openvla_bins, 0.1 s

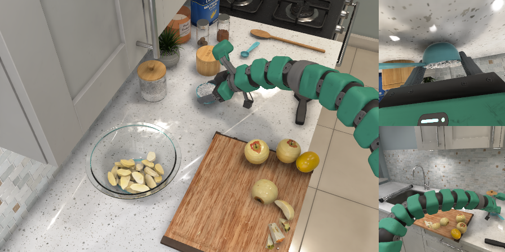R 58 -116 1457, -68 18 71, -42 70 -58, 78. Camera 1973, -2 -65 -76

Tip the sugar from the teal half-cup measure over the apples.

128 128 128 128 128 128 157
